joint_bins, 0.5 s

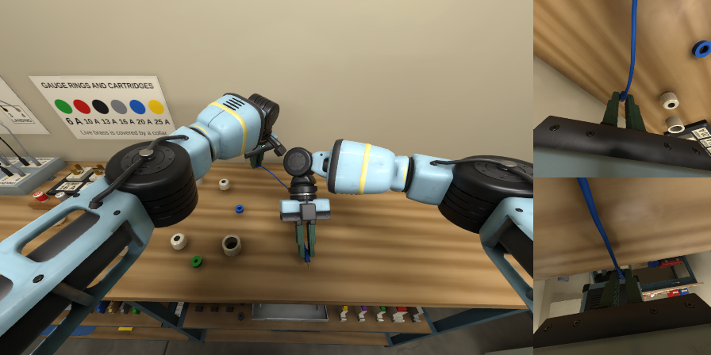R joints 112 20 -101 83 128 -102 59, 396 -94 56, -72 -5 -70, 7 -100 -1, 12. L joints 116 -12 -97 21 84 -82 -113, 699 37 83, 21 12 -97, -54 84 -2, 12. Torso joints 418. Base. Head 0 42. Camera 192 -1 472, 74 0 -67, 0 -100 0

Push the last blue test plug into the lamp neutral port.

143 142 136 157 111 141 130 1 144 184 125 232 146 134 229 1 128 128 128 128 128 128
